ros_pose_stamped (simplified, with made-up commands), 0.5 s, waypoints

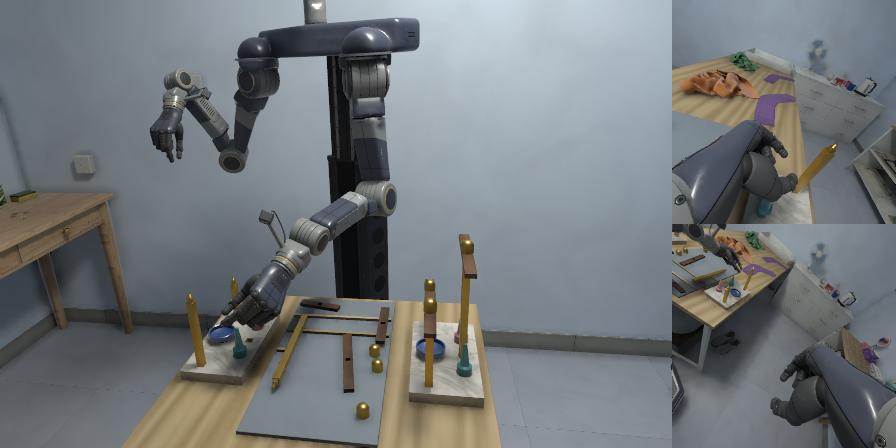R 331 -329 327, -1 -1 -100, 86 50 -1, 15, tips 15 26 124, 15 68 125, 6 43 74, -10 41 66, -21 39 59. L 600 270 129, 66 -51 -54, -61 -79 0, 15, tips 15 -26 124, 15 -68 126, 6 -43 74, -10 -41 66, -21 -40 59. Base. Camera 1044 996 605, -68 -65 -34, -67 74 -5
right_pose: {position: {x: 0.3312, y: -0.3286, z: 0.3268}, orientation: {x: -0.498, y: -0.867, z: 0.004, w: 0.001}}
right_gripper: {position: 0.0149}
right_thumb: {thumb_x: 0.0146, thumb_y: 0.0257, thumb_z: 0.1245}
right_index: {index_x: 0.0153, index_y: 0.0680, index_z: 0.1253}
right_middle: {middle_x: 0.0062, middle_y: 0.0432, middle_z: 0.0742}
right_ring: {ring_x: -0.0096, ring_y: 0.0405, ring_z: 0.0655}
right_little: {little_x: -0.0210, little_y: 0.0391, little_z: 0.0592}
left_pose: {position: {x: 0.6005, y: 0.2700, z: 0.1287}, orientation: {x: 0.831, y: -0.285, z: 0.451, w: 0.155}}
left_gripper: {position: 0.0146}
left_thumb: {thumb_x: 0.0151, thumb_y: -0.0261, thumb_z: 0.1244}
left_index: {index_x: 0.0149, index_y: -0.0680, index_z: 0.1258}
left_middle: {middle_x: 0.0063, middle_y: -0.0435, middle_z: 0.0740}
left_ring: {ring_x: -0.0097, ring_y: -0.0406, ring_z: 0.0656}
left_little: {little_x: -0.0213, little_y: -0.0396, little_z: 0.0594}
base: {forward: 0.0000, left: 0.0000, turn_left: 0.000}

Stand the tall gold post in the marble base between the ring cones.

right_pose: {position: {x: 0.3312, y: -0.3289, z: 0.3267}, orientation: {x: -0.498, y: -0.867, z: 0.004, w: 0.001}}
right_gripper: {position: 0.0150}
right_thumb: {thumb_x: 0.0146, thumb_y: 0.0258, thumb_z: 0.1245}
right_index: {index_x: 0.0152, index_y: 0.0676, index_z: 0.1253}
right_middle: {middle_x: 0.0061, middle_y: 0.0433, middle_z: 0.0745}
right_ring: {ring_x: -0.0097, ring_y: 0.0406, ring_z: 0.0650}
right_little: {little_x: -0.0215, little_y: 0.0391, little_z: 0.0586}
left_pose: {position: {x: 0.5635, y: 0.2904, z: 0.1282}, orientation: {x: 0.952, y: -0.117, z: 0.280, w: 0.037}}
left_gripper: {position: 0.0151}
left_thumb: {thumb_x: 0.0153, thumb_y: -0.0263, thumb_z: 0.1244}
left_index: {index_x: 0.0148, index_y: -0.0685, index_z: 0.1257}
left_middle: {middle_x: 0.0062, middle_y: -0.0436, middle_z: 0.0743}
left_ring: {ring_x: -0.0098, ring_y: -0.0406, ring_z: 0.0650}
left_little: {little_x: -0.0219, little_y: -0.0394, little_z: 0.0587}
base: {forward: 0.0000, left: 0.0001, turn_left: 0.000}
